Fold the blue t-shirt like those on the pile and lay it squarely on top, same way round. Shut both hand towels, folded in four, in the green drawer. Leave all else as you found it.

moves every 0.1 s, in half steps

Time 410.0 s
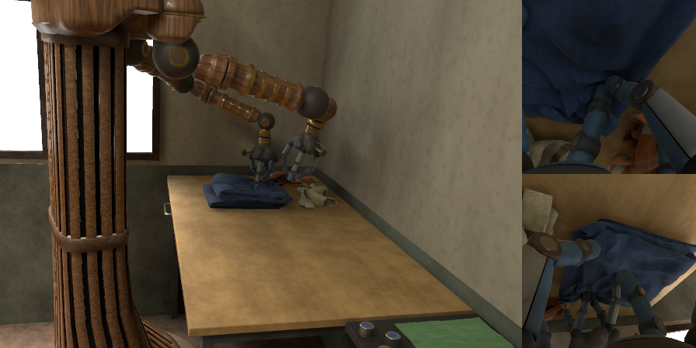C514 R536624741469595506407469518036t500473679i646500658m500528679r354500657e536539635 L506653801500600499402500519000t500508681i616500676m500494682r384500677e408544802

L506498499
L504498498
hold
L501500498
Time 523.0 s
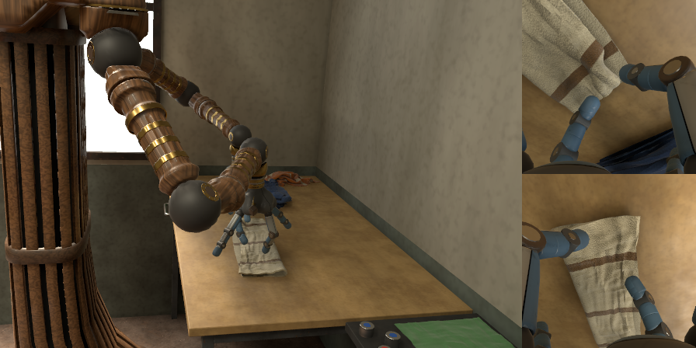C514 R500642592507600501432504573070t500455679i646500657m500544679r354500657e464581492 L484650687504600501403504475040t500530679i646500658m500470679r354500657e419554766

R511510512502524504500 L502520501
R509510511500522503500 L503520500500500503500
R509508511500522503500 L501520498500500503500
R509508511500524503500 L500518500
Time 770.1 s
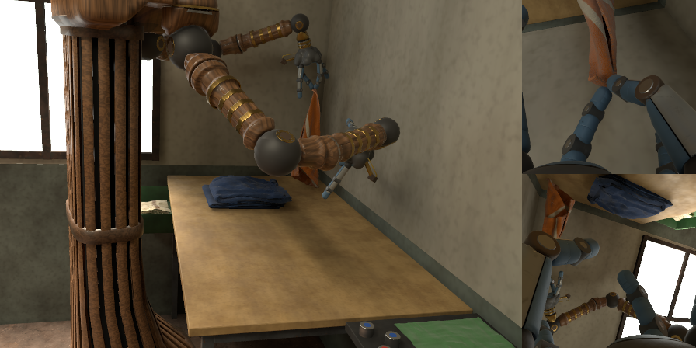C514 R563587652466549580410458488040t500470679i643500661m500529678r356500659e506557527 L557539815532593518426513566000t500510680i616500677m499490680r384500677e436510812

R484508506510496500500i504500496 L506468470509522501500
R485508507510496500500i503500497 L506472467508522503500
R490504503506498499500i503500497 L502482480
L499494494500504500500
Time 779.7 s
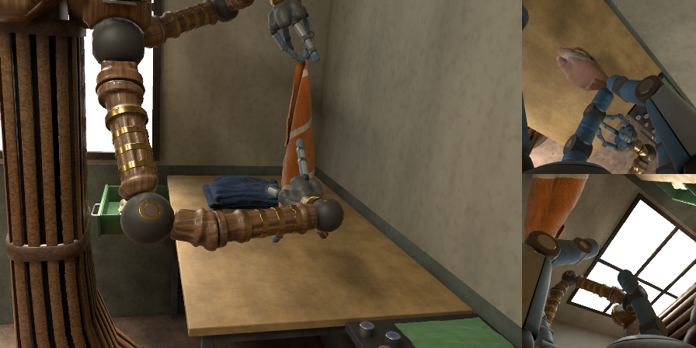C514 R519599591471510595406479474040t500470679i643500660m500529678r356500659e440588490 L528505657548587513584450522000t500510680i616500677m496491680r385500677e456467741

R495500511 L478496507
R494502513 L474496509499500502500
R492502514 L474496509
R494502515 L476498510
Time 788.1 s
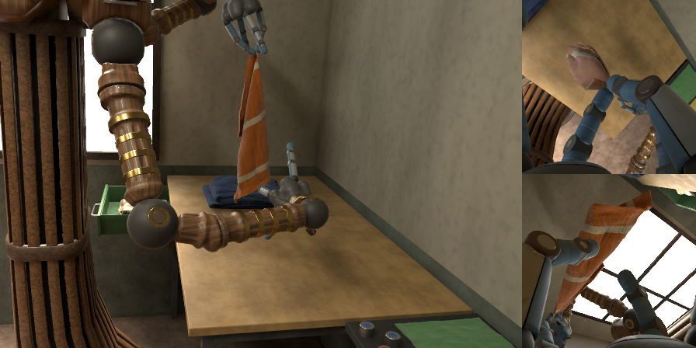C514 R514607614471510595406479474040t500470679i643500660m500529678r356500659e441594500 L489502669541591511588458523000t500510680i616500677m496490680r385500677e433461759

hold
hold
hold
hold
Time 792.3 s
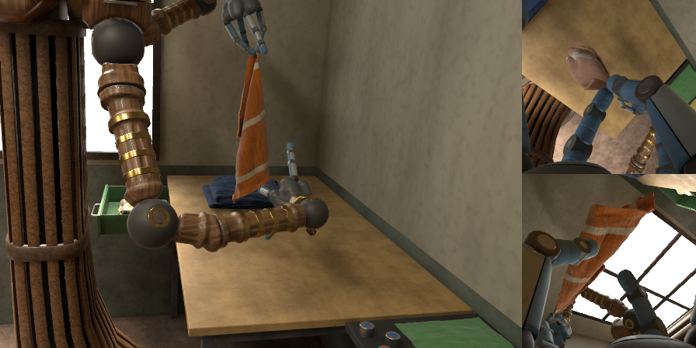C514 R514607614471510595406479474040t500470679i643500660m500529678r356500659e441594500 L489502669541591511588458523000t500510680i616500677m496490680r385500677e433461759

R506496495492494511500 L492500490503510500500
R509496494491494513500t500498500 L492500487504512501500
R511496495491494513500m500501500 L491502489506512499500
R510496497490494515500 L489502488506512499500
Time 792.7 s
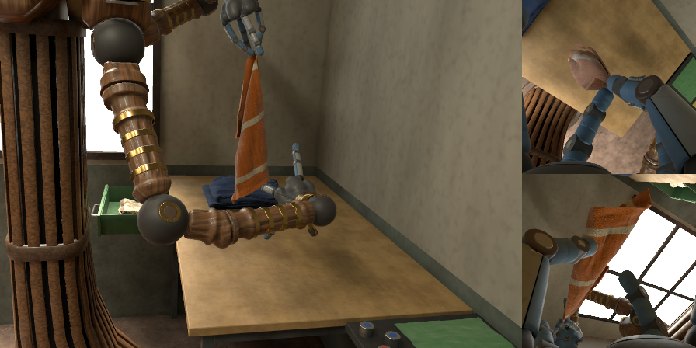C514 R516606613466513593409469471045t500468679i643500660m500532679r356500659e448591498 L488502667542590511589457515000t500510680i616500677m496490680r385500677e435461758

R511494495490494515500e543470491 L489502488504514501500
R508494496490494515500 L489502488504514501500
R509494494487494515500 L489502488506514499500
R508496496487494515500 L488502486506514499500
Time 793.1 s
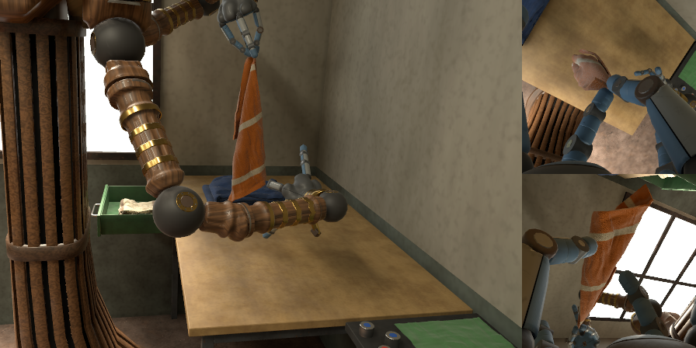C514 R519606612460517590415456471045t500468679i643500660m500532679r356500659e456585496 L487503664543590510590457504000t500510680i616500677m496490680r385500677e437461756

R508496496489494516500 L488502486504514501500
R508494496489494516500 L488502486504514501500e506500495
R509494494489494516500 L489502488506516499500
R508494496489492516500e545468505 L489502485506516499500
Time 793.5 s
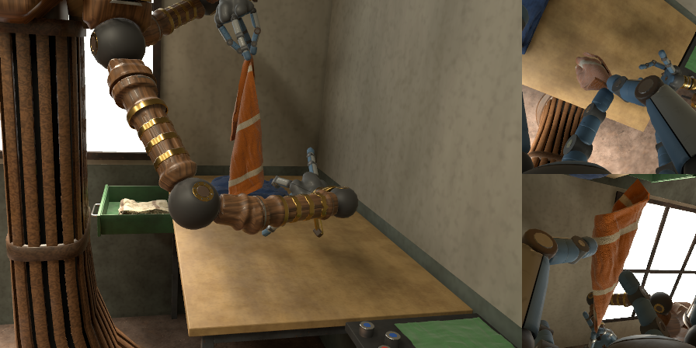C514 R521605610453519586423442471045t500468679i643500660m500532679r356500659e464580496 L485504661544589509590457491000t500510680i616500677m496490680r385500677e438461755

R507496497487492518500 L489504485506516499500
R506496495486492520500 L489504485506518499500
R503496495486492520500 L487502484507518500500
R502494497486492517500 L487502484507516500500
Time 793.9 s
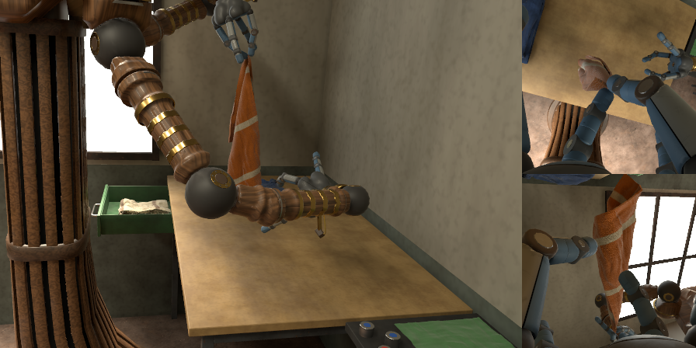C514 R522605609445520581435429474045t500468679i643500660m500532679r356500659e473574498 L483505657545589507588457477000t500510680i616500677m496490680r385500677e441461753

R503494495486492517500 L487502484506516499500
R503496495481494516500e539468510 L487502484506518499500
R501496498478494514500 L488502482507518500500
R501494496479492512500 L488502482507518500500
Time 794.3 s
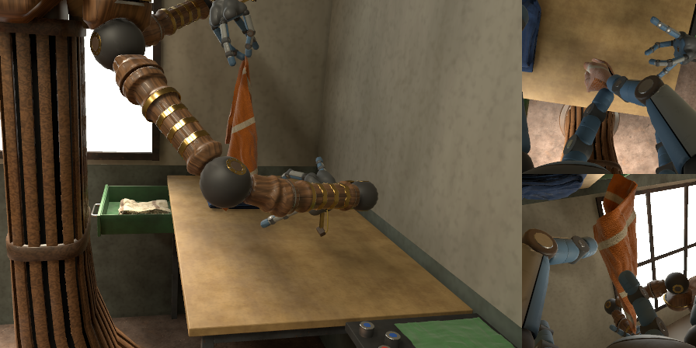C514 R523604608439524575445418481045t500468679i643500660m500532679r356500659e480567499 L481506653546588506584459464000t500510680i616500677m496491680r385500677e444461750

R499494494479492512500 L488502482507518500500
R499494494478494511500 L488502482504518501500
R498492496478492511500e537462514 L487504484504518501500e509504491
R498492496478492514500e539462518 L487504484507518500500
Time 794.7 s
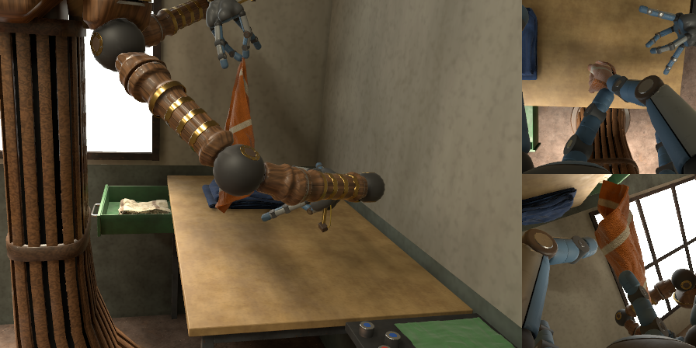C514 R524603606432530567454411492045t500468679i643500660m500532679r356500659e487560501 L479507648547588504578461451000t500510680i616500677m495491680r385500677e447461748

R498492496478492514500 L487502481508518499500
R496496495478492511500 L487502481508518499500
R495496497478492511500 L488502482508518499500
R495494497476494513500 L488502482507518500500
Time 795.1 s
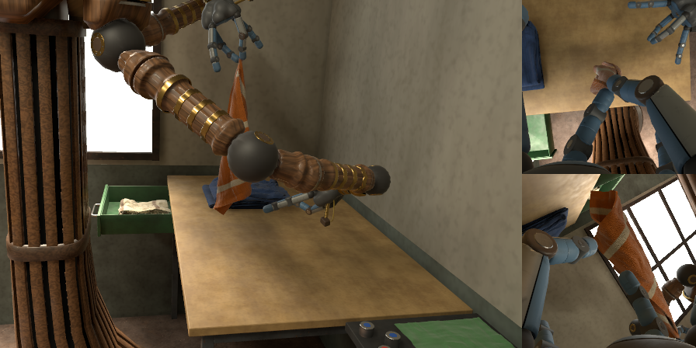C514 R523602604425533558463407506045t500468679i643500660m500532679r356500659e493554504 L477508644548588504570464438000t500510680i616500677m495491680r385500677e450459744

R495494497478494514500 L488502482507518500500
R493496495479492512500e530474531 L488502482510516500500
R494498498479492512500e530474533 L488502482510516500500
R494496498478492511500 L488502479507518500500
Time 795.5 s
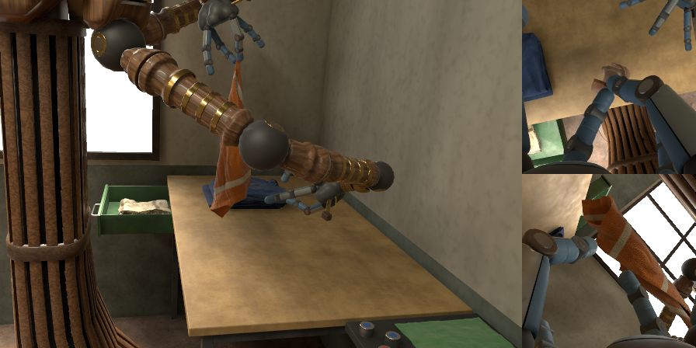C514 R522602603419534548472406520045t500468679i643500660m500532679r356500659e498548509 L476508640548588504561469427000t500510680i616500677m495491680r385500677e453458739

R493498500478492511500 L488502479507518500500
R492496501477494508500 L488502482507516500500
R489498502477494506500 L488502482508516499500
R488498504475494504500 L488502482508516499500
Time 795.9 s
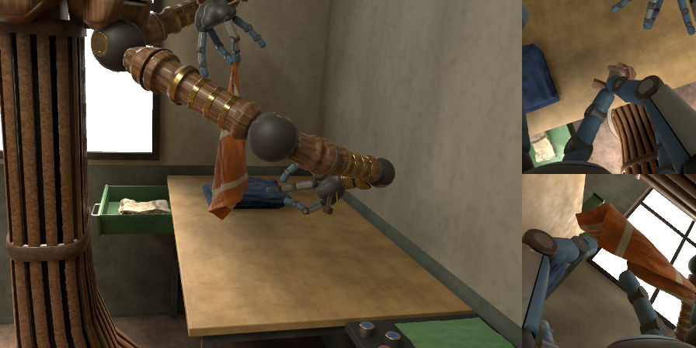C514 R521602602415536538478409535045t500468679i643500660m500532679r356500659e502544513 L474509635549587503551474418000t500510680i616500677m495491680r385500677e457457734

R487498505476494503500e520476527 L488502482507518500500
R485500507478494504500e521478529 L490502483507516500500
R484500509478494504500e519482533 L490502483506516499500e508500486
R483500507478494504500e517486531 L490502483506516499500
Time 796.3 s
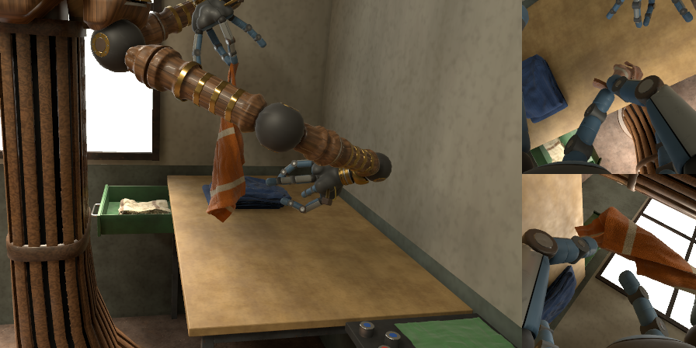C514 R518602603412539528479416550045t500468679i643500660m500532679r356500659e506540518 L473510631549587502540479411000t500510680i616500677m495491680r385500677e459456730

R481500509478494504500e516488533 L489502485507514500500
R480500511478494504500e516490536 L489502485507514500500
R480500511481494503500e515492535 L490500483506514499500
R481502513481496503500e513492534 L490502483506514499500
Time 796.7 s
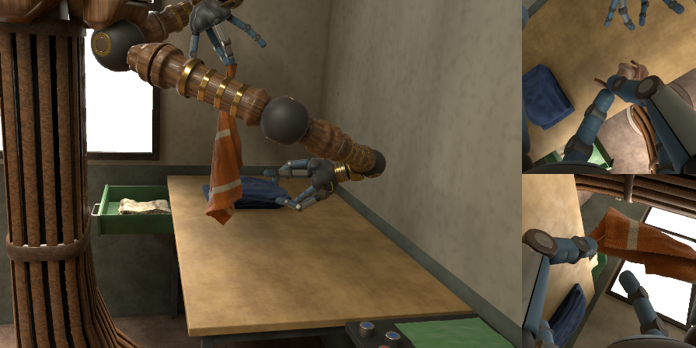C514 R515603605410540517479425562045t500468679i643500660m500532679r356500659e509537523 L471511627550587501530484406000t500510680i616500677m495491680r385500677e461455726

R481502513481496503500 L490502483507514500500
R480502511481496503500 L490500486507514500500
R480500511482496502500 L490500486506512499500
R479500512483494503500 L490502486506512499500
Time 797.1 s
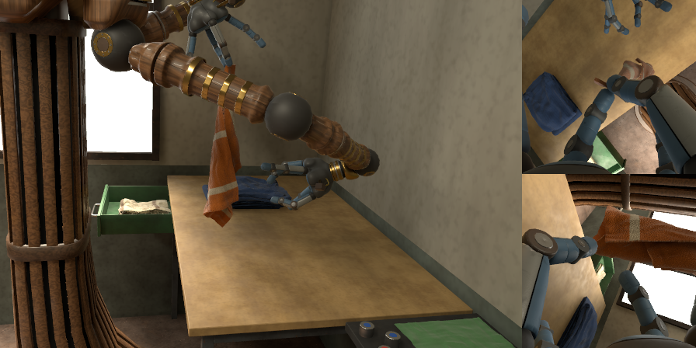C514 R511603607409539509479434572045t500468679i643500660m500532679r356500659e511535528 L470511623550587500520489403000t500510680i616500677m494491680r385500677e464454721

R480502511483494503500 L490502486506512499500
R482504512483496503500 L492500487504512501500
R482502512483498503500 L494500488504510501500
R487500508 L495500494503506500500
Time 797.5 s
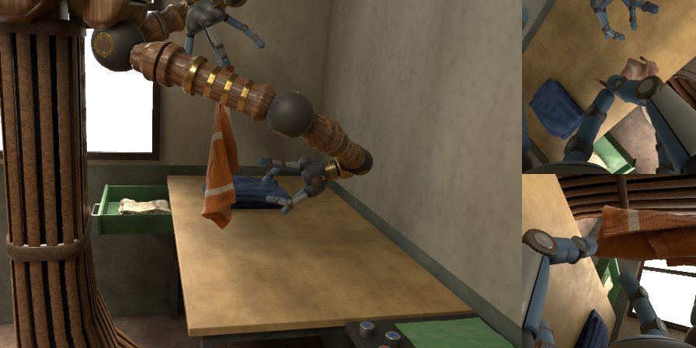C514 R508604609407538501478443579045t500468679i643500660m500532679r356500659e512535534 L469512620550587500512493401000t500510680i616500677m494491680r385500677e465454718

hold
hold
hold
hold
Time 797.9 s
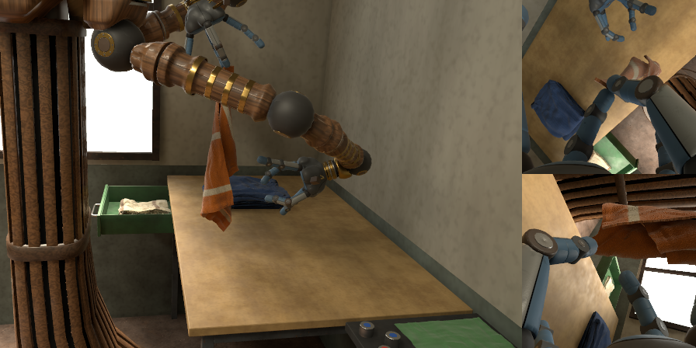C514 R507604609407537501478444580045t500468679i643500660m500532679r356500659e512535534 L469512619550587500511494401000t500510680i616500677m494491680r385500677e466454717

hold
hold
hold
hold
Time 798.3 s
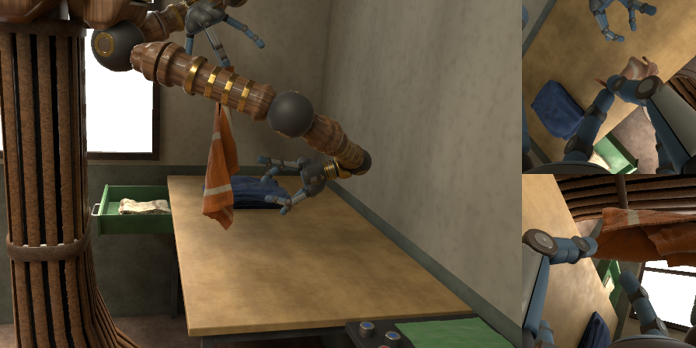C514 R507604609407537501478444580045t500468679i643500660m500532679r356500659e512535534 L469512619550587500511493401000t500510680i616500677m494491680r385500677e466454717

hold
hold
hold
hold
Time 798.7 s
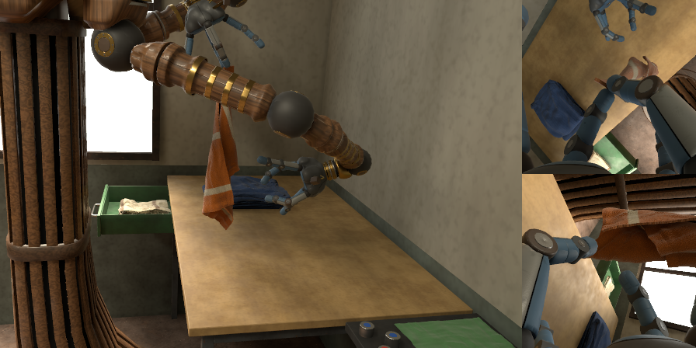C514 R507604609407537501478444580045t500468679i643500660m500532679r356500659e512535534 L469512619550587500511493401000t500510680i616500677m494491680r385500677e466454717

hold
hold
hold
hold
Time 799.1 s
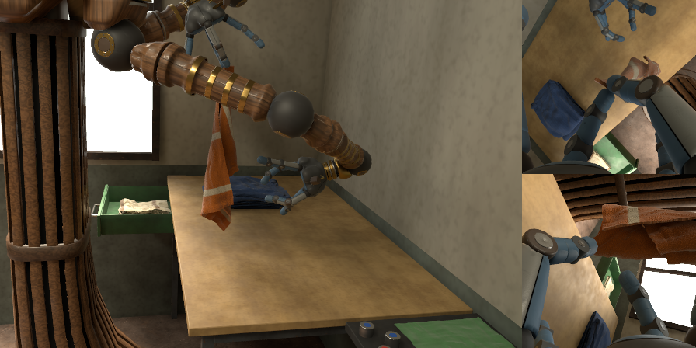C514 R507604609407537501478444580045t500468679i643500660m500532679r356500659e512535534 L469512619550587500511493401000t500510680i616500677m494491680r385500677e466454717

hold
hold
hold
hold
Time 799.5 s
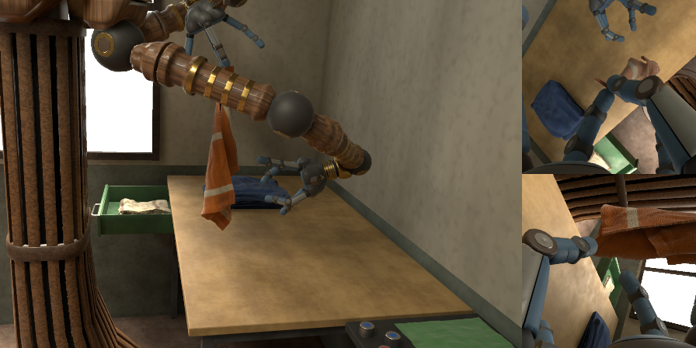C514 R507604609407537501478444580045t500468679i643500660m500532679r356500659e512535534 L469512619550587500511493401000t500510680i616500677m494491680r385500677e466454717

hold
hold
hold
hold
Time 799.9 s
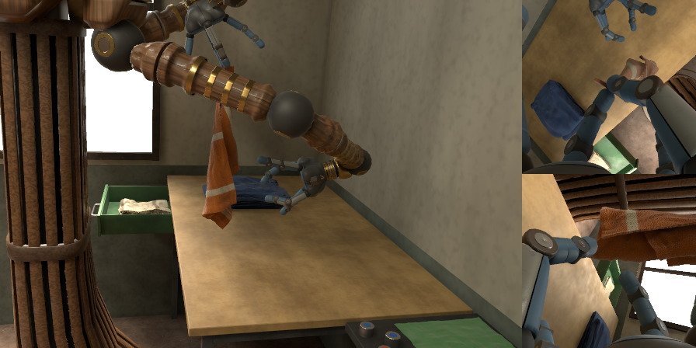C514 R507604609407537501478444580045t500468679i643500660m500532679r356500659e512535534 L469512619550587500511493401000t500510680i616500677m494491680r385500677e466454717

R492502504497496500500t500502500i503500497m500498500
R489504509496494502500t500501500e505500531
R485504511494494501500t500504498i502500498m500494497r500500499
R484504513494494501500t500502500i503500497m500497500r498500498
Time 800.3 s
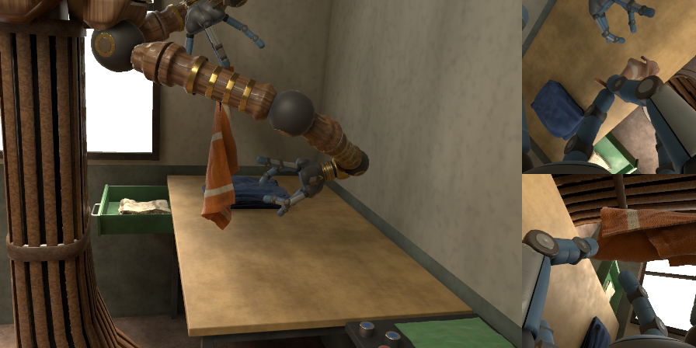C514 R506605610407536497476446581041t500469679i643500661m500530679r356500659e513535537 L469512619550587500511493401000t500510680i616500677m494491680r385500677e466454717

R482504512494494501500t500503499i503500497m500496499r498500498
R481506509494494501500t500506498i501500499m500492497r499500499
R480506508494492501500t500501501i504500496m500500501r497500497
R478506507494492501500t500501500i504500497m500497499
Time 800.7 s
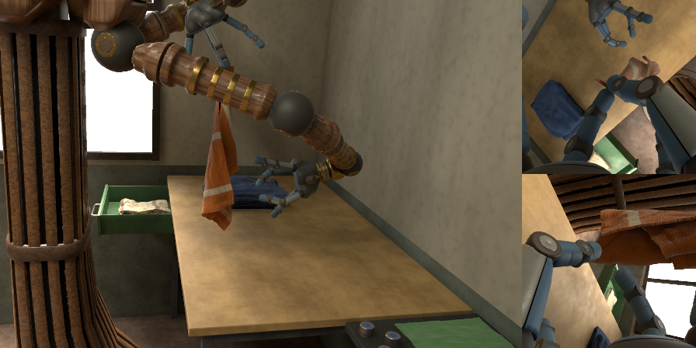C514 R503606612407535491473449581031t500474677i641500662m500524677r358500661e514536542 L469512619550587500511493401000t500510680i616500677m494491680r385500677e466454717

R478506507493492500500t500504498i501500499m500493497r499500499
R477506506493492500500t500499500i505500496m500502501r495500496
R474506506493492503500i503500497
R475506504493494503500t500497502r495500496e502502526
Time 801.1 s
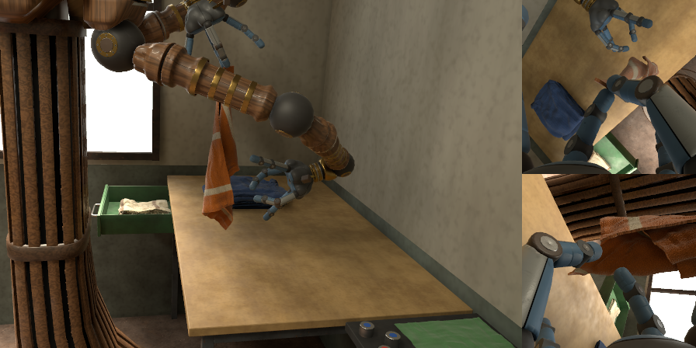C514 R498608613407534484468453582028t500475677i645500659m500522677r359500662e514537545 L469512619550587500511493401000t500510680i616500677m494491680r385500677e466454717

R476506503493494500500r496500496
R477504501493492500500i503500497r498500498
R474504499494492501500
R472506498494494501500
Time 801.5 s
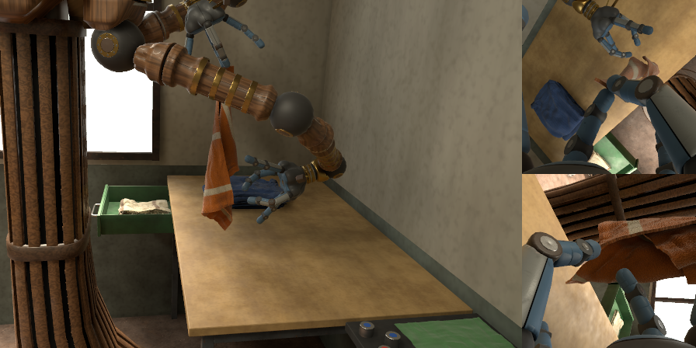C514 R493610613408532476464457583034t500473679i643500660m500527679r354500658e514537548 L469512619550587500511493401000t500510680i616500677m494491680r385500677e466454717

R471506497496496499500
R472504495496496499500
R473504493494494501500
R473504493e502500511
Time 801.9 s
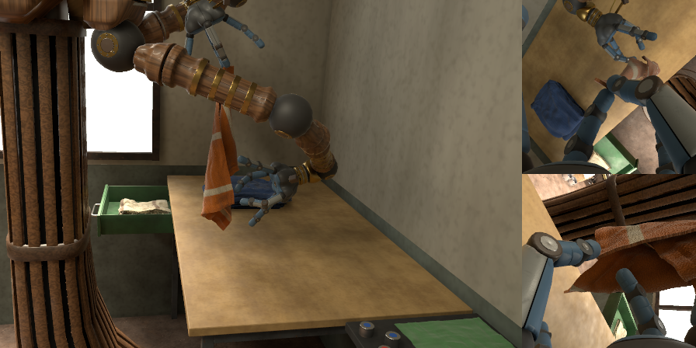C514 R487611611409531472461460583034t500473679i643500660m500527679r354500658e513538548 L469512619550587500511493401000t500510680i616500677m494491680r385500677e466454717

R470504494497496500500e501500506
R473502493497496500500
R474502492497496500500
R477502491496496499500
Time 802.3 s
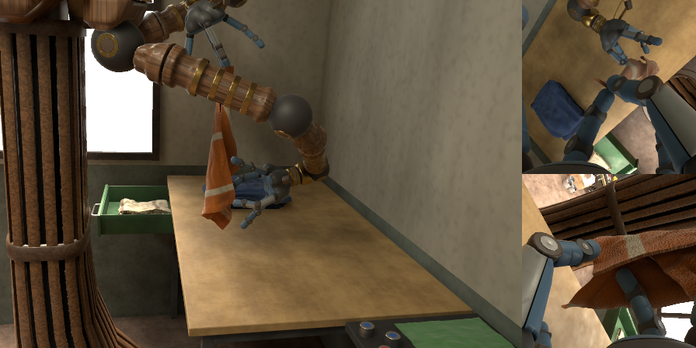C514 R481612610410529468458462582034t500473679i643500660m500527679r354500658e513538548 L469512619550587500511493401000t500510680i616500677m494491680r385500677e466454717

hold
hold
R497498500
hold
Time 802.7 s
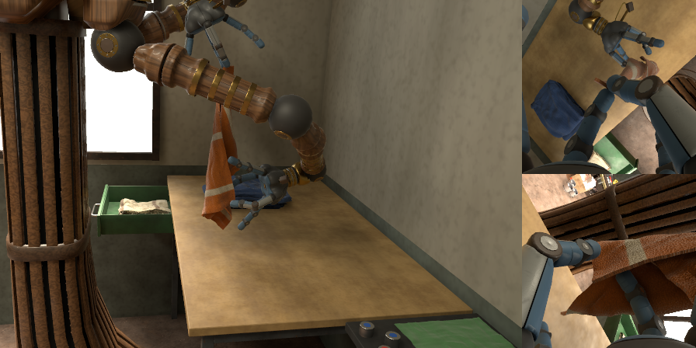C514 R480612609410529467457463583034t500473679i643500660m500527679r354500658e513538547 L469512619550587500511493401000t500510680i616500677m494491680r385500677e466454717

hold
hold
hold
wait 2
R496500499t500503500i503500497m500497500
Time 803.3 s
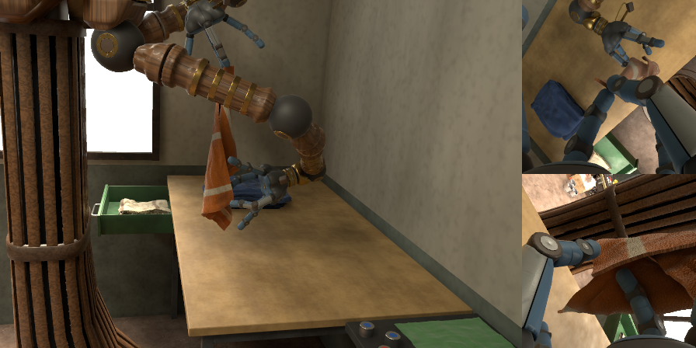C514 R480612609410529467457463583034t500473679i643500660m500527679r354500658e513538547 L469512619550587500511493401000t500510680i616500677m494491680r385500677e466454717

R491500499t500504500m500496500
R490500498t500504500m500495500
R491500496t500504500i503500497m500495500
Rt500504500m500495500
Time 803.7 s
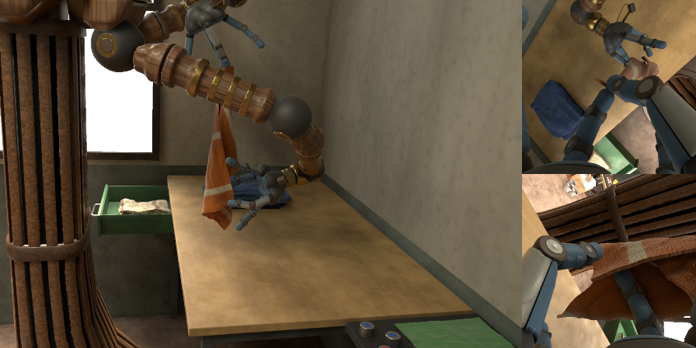C514 R478613608410529467457463583024t500478679i642500661m500521679r354500658e513539546 L469512619550587500511493401000t500510680i616500677m494491680r385500677e466454717

Rt500504500m500495500
R496498502t500504500m500495500
Rt500504500m500495500
Rt500504500m500495500
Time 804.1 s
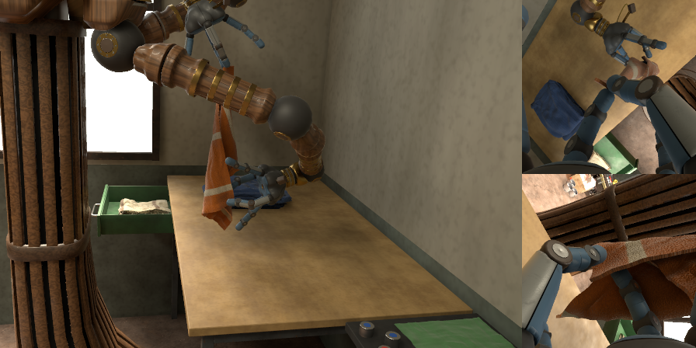C514 R478613608410529467457463583014t500483679i642500661m500516679r354500658e513539546 L469512619550587500511493401000t500510680i616500677m494491680r385500677e466454717

Rt500505500m500494500
Rt500505500m500494500
Rt500505500m500494499
Rt500505500m500494499
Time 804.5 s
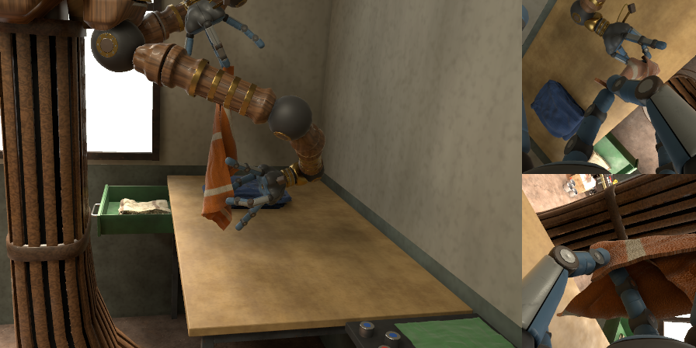C514 R478613608410529467457463582003t500488679i642500661m500511680r354500658e513539546 L469512619550587500511493401000t500510680i616500677m494491680r385500677e466454717

Rt500505500m500493501
Rt500506500m500492501
Rt500508499m500491499
Rt500507497m500490496
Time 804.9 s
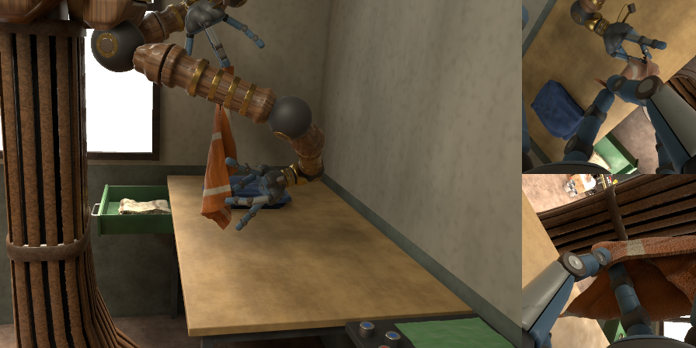C514 R478613608410529467457463583002t500489682i642500661m500510684r354500658e513539546 L469512619550587500511493401000t500510680i616500677m494491680r385500677e466454717

Rt500513493i501500499m500481491r505500504
Rt500518489i497500503m500473485r507500506
Rt500519489i493500505m500472485r508500506
Ri492500506r508500506
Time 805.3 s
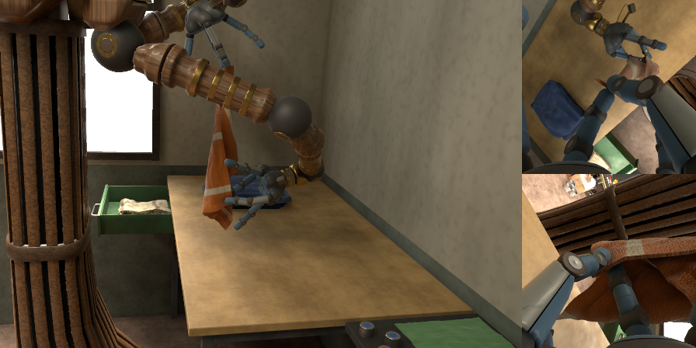C514 R478613608410529467457463583000t500489682i638500664m500508683r360500663e513539546 L469512619550587500511493401000t500510680i616500677m494491680r385500677e466454717

Ri492500506r508500506
Ri492500505r508500505
Ri493500505r508500505
Ri496500503r508500505
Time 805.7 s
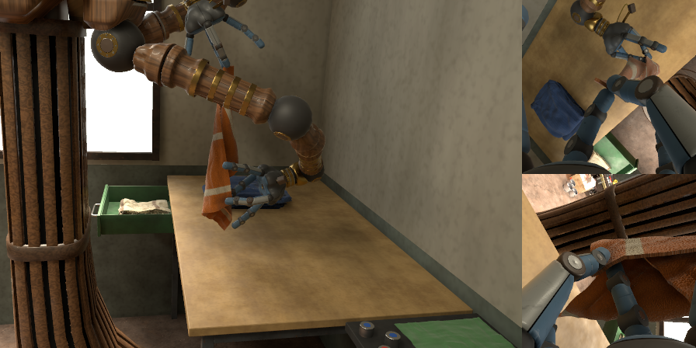C514 R478613608410529467457463583000t500488682i629500671m500507682r371500670e513539546 L469512619550587500511493401000t500510680i616500677m494491680r385500677e466454717

Ri495500503r508500505
Ri500500499r509500505
Rr509500504
Rr507500503
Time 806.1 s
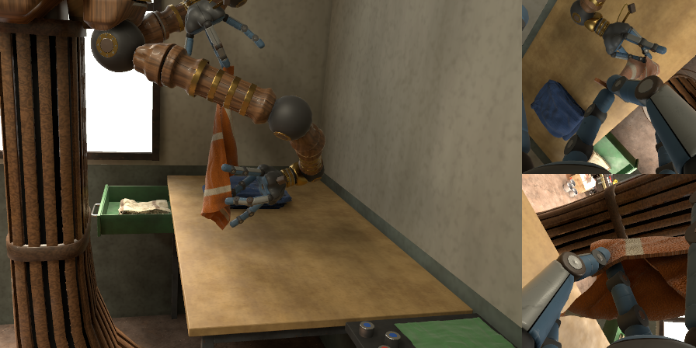C514 R478613608410529467457463582000t500488682i622500675m500507682r381500675e513539546 L469512619550587500511493401000t500510680i616500677m494491680r385500677e466454717

Rr505500502
hold
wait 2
R502494497500506497500 L500500510497494500500
R506488492496514495500e501486474 L503502519494488501500
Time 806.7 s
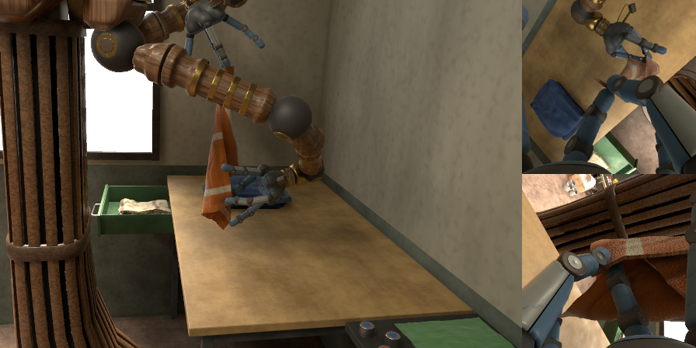C514 R478612608410530468459463583000t500488682i622500675m500507682r384500677e513538545 L469512620550587500513493401000t500510680i616500677m494491680r385500677e465454718

R508486489496518495500e501482467 L506504523494486501500
R508486489496516495500 L506504523494486501500
R507486490496516495500 L504504522494486501500
R507486490497516493500 L506504523494486501500
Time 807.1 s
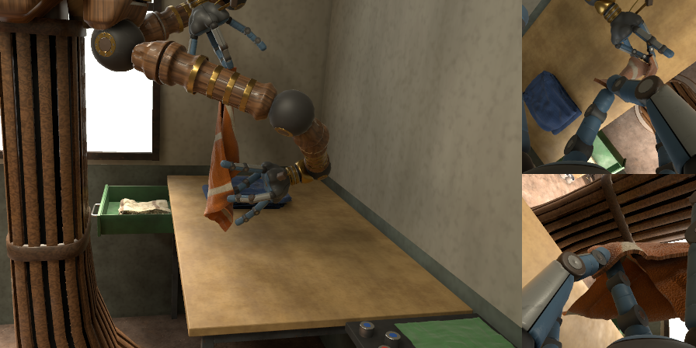C514 R480610606408532477467467588000t500488682i622500675m500507682r384500677e513534537 L471513625549587501522489403000t500510680i616500677m494491680r385500677e464456724

R507486490497516493500 L506504523494486501500
R507486490496516495500 L506504523494486501500
R507486490496516495500 L503502524494486501500e485510531
R507486490496518495500 L503502524494486501500e484510530
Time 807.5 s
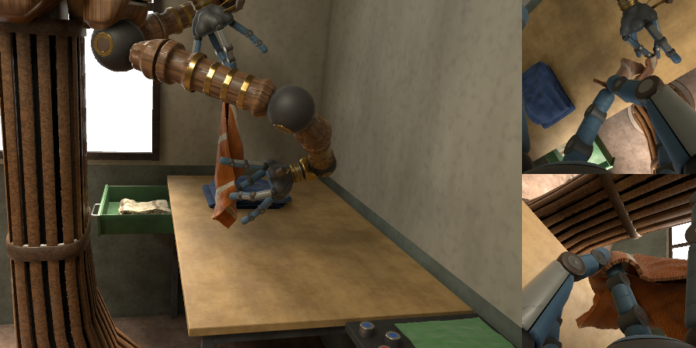C514 R482607604408537489478471593000t500488682i622500675m500507682r384500677e512531527 L473514630548588502533484407000t500510680i616500677m495491680r385500677e461458729

R507486490496516495500 L506504523494484501500e488514531
R507486490496516495500 L506504523494486501500e488516528
R507486490496516495500e495478469 L506502523494486501500e488514528
R505486489496516495500 L506504523494486501500e488516528
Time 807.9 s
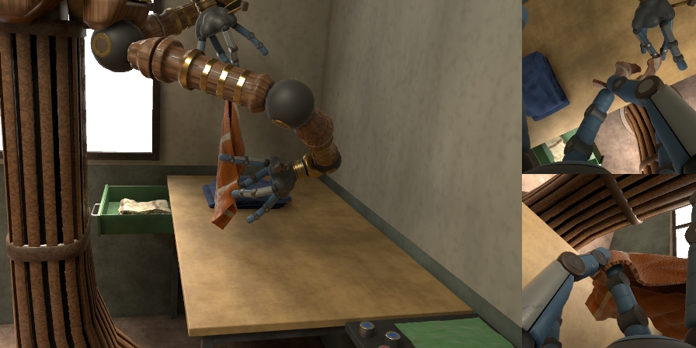C514 R484604602408540499488474596000t500488682i622500675m500507682r384500677e511526519 L475515635546588503543481412000t500510680i616500677m495491680r385500677e458460735

R507486490497516493500 L506504523494486501500
R506486492497516493500 L504504522494486501500
R509484491495518494500 L503506524494484501500
R509482491495520494500 L503508524494482501500
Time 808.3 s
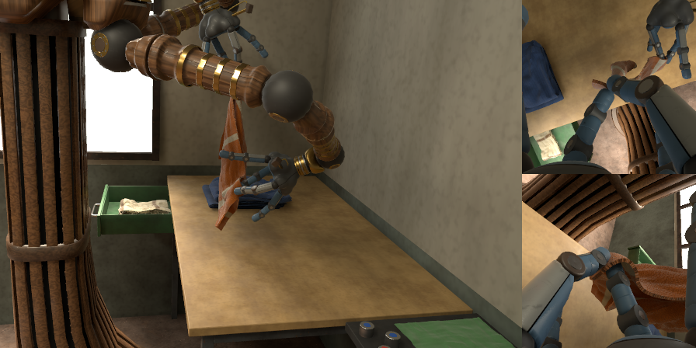C514 R487602601411545510499478597000t500488682i622500675m500507682r384500677e508522510 L476517640545589504553477419000t500510680i616500677m495491680r385500677e456463740

R510480492493522493500 L502508526494482501500
R511482491493522493500e487472466 L502508526494484501500
R510482492493520493500e487470469 L502510526494484501500
R510480492493520493500e488472472 L502510526494482501500
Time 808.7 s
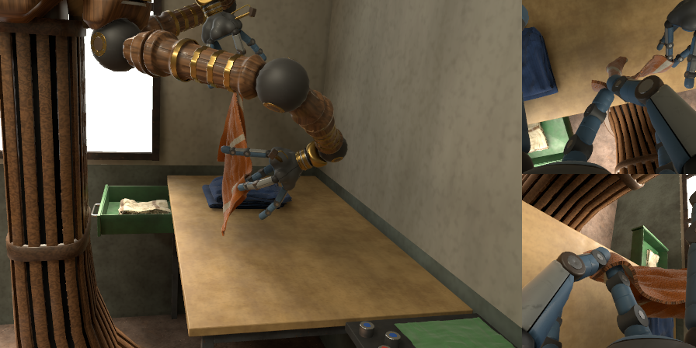C514 R489599599416550520512482598000t500488682i622500675m500507682r384500677e505515502 L477519645544590506562475426000t500510680i616500677m495491680r385500677e453465744

R510480492495520494500e486470471 L502510526493482503500
R511482491495522494500e483474469 L503508524495484504500
R510482492493522493500 L503508524496484502500
R509480491493520493500 L501510523494482501500
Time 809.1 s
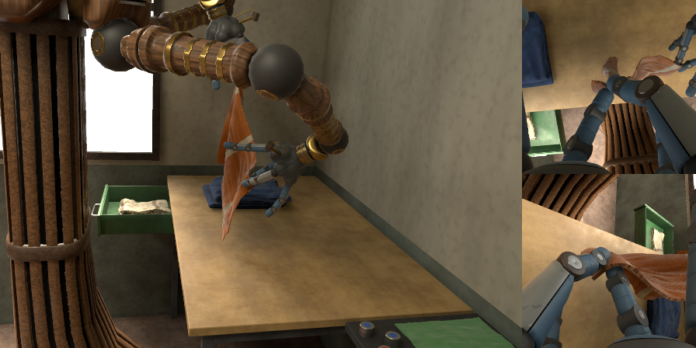C514 R493594598423556531529486595000t500488682i622500675m500506682r384500677e500508494 L479521651541591508573473437000t500510680i616500677m495491680r385500677e450467748

R509480491493520493500 L502510526494482501500
R510480492493520493500 L502508526494484501500
R510482492493520493500 L502508526494484501500
R510482492493522493500e484466481 L502510526494482501500
